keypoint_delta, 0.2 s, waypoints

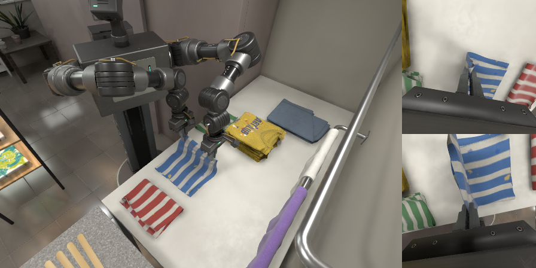R -47 711 664, 12 99 -11, -66 0 -75, 4. L 76 713 559, 0 100 -1, -66 0 -75, 6. Base. Camera 1649, 3 72 70, 100 -4 0

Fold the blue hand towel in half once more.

R501500501503500503497500496 L502500501502501504496500498 B500500500
